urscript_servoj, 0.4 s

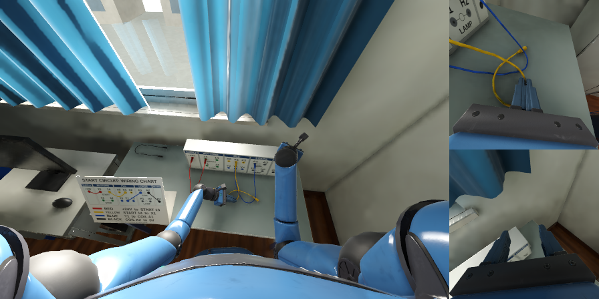R joints 5 2 122 -29 -77 -151, 554 -359 344, 63 -52 -58, -64 -77 0, 60. L joints -17 10 55 61 -65 75, 425 -75 37, -5 -82 -57, -100 6 0, 3. Torso joints 801. Base. Camera 107 -5 939, 61 -3 -79, -5 -100 0
servoj([0.0794, 0.0389, 2.1376, -0.5024, -1.3460, -2.6350]) # right
rq_move(93) # right
servoj([-0.2942, 0.1731, 0.9588, 1.0697, -1.1408, 1.3168]) # left
rq_move(248) # left
set_torso([0.801])
set_base([0.000, 0.000, 0.0000])

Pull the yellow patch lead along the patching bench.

servoj([0.0801, 0.0389, 2.1362, -0.5020, -1.3447, -2.6346]) # right
servoj([-0.2033, -0.0197, 1.2360, 1.0489, -1.1610, 1.4098]) # left
rq_move(255) # left
set_base([0.000, 0.000, 0.0002])
